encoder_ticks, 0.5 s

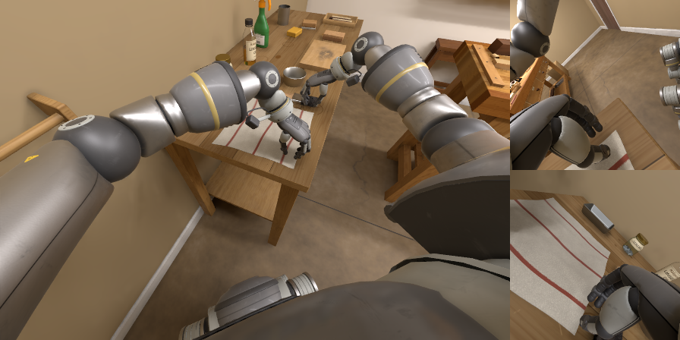R joints 59 53 -27 71 85 -75 -49, 660 -399 908, 0 0 -100, 68 73 0, 19, tips 13 23 104, 18 55 105, 3 55 105, -10 56 102, -24 57 92. L joints 91 -8 -87 68 105 -71 -63, 481 -232 909, 1 1 -100, 68 74 1, 19, tips 13 -24 105, 18 -55 105, 3 -55 105, -10 -56 102, -23 -57 92. Torso joints 209. Camera 214 -25 1296, 53 -20 -82, -35 -94 0
2721,2650,1746,2855,3013,1194,1495,19,13,23,104,18,55,105,3,55,105,-10,56,102,-24,57,92,3084,1958,1064,2822,3247,1243,1334,19,13,-24,105,18,-55,105,3,-55,105,-10,-56,102,-23,-57,92,209

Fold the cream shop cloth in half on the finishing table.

2713,2643,1746,2840,3013,1203,1474,19,13,24,105,18,55,105,3,56,105,-10,56,102,-23,57,92,3070,1954,1059,2809,3238,1250,1323,19,13,-24,105,18,-56,105,3,-55,105,-10,-55,102,-23,-57,92,209
